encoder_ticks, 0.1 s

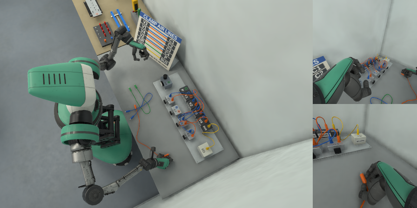R joints 44 79 -63 110 38 -29 91, 517 -310 -2, 20 46 -87, 91 -41 -1, 9, tips 18 30 107, 18 64 108, 6 44 74, -10 40 66, -22 40 59. L joints 27 34 32 129 83 -99 34, 411 257 324, 8 -70 -71, -98 9 -20, 12, tips 17 -28 106, 17 -67 108, 7 -44 74, -10 -40 66, -21 -39 59. Torso joints 231. Base. Camera 434 -478 1425, 4 36 -93, 100 -9 0
2548,2951,1326,3298,2475,1718,3079,9,18,30,107,18,64,108,6,44,74,-10,40,66,-22,40,59,2355,2433,2407,3515,2997,926,2440,12,17,-28,106,17,-67,108,7,-44,74,-10,-40,66,-21,-39,59,231,0,0,2048

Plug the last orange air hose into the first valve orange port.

2544,2948,1327,3297,2466,1722,3088,9,17,29,107,18,64,108,6,44,74,-10,40,66,-21,39,60,2355,2433,2406,3515,2997,926,2440,12,17,-28,106,17,-66,108,7,-44,74,-10,-40,65,-21,-40,60,231,0,0,2048
